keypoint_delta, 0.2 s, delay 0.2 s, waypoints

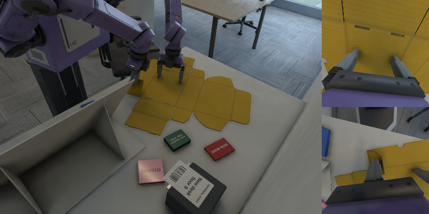R -84 536 702, -17 98 5, 34 1 94, 0. L 72 581 794, -2 100 -5, 94 0 -34, 94. Base. Camera 596, 4 70 71, 100 -5 0

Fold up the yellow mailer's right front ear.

R508539516499501496502501505 L500509501504501498495500500 B501500500
